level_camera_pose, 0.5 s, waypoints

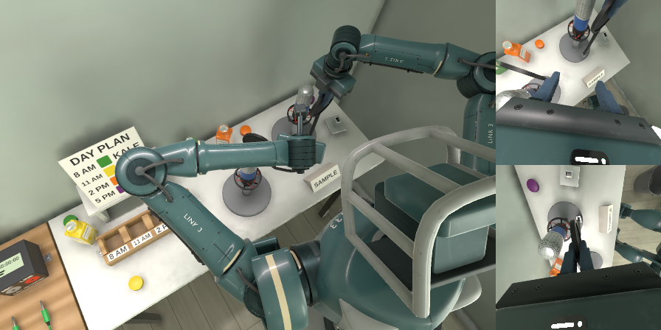R 234 757 573, -1 100 0, 63 1 -78, 7. L 152 747 418, 17 83 53, 96 -2 -26, 68. Base. Camera 1040, 2 90 43, 100 -2 0
R558689393499600500563501422007 L538687354517583553596498474068 B500500500

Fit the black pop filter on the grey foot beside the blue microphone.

R558691393499600500563501422005
